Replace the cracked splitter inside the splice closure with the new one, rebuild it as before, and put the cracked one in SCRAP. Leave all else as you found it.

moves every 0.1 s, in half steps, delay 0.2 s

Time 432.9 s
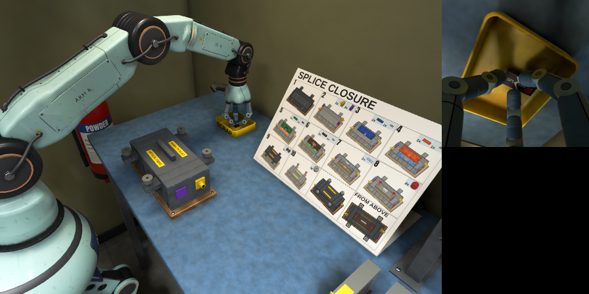C537 R511635470500600500582500557018t500479646i514506646m486506646e452543414

Ri493499497
Ri496499499m503500499
Ri500499500m501500500
R500488500t500502500i501500500m499500500
R500466500
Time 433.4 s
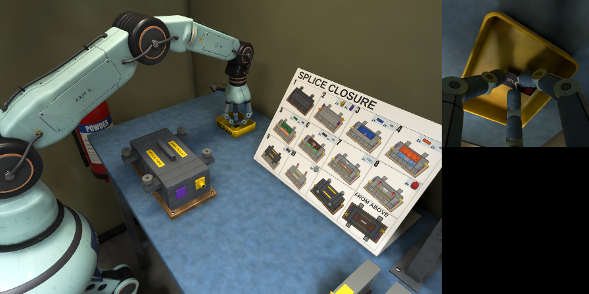C537 R511635470500600500582500557018t500479646i513506646m486506646e452543414

R500448500t500502500i501502500m498501500
R500442500i503503500m497503500
R500456500i503503500
R500480500t500499500m499503500
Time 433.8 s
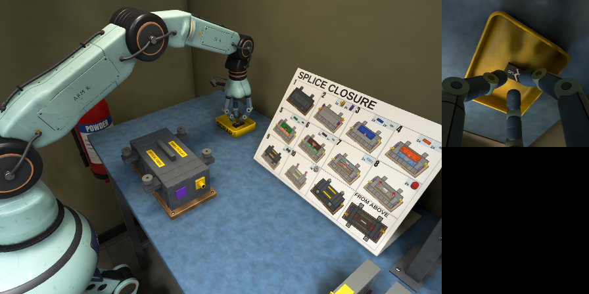C537 R512629470500600500582500557018t500481646i514506646m485506646e452540413

Ri501502501
hold
hold
R496482495t500488500i511507500m489506500
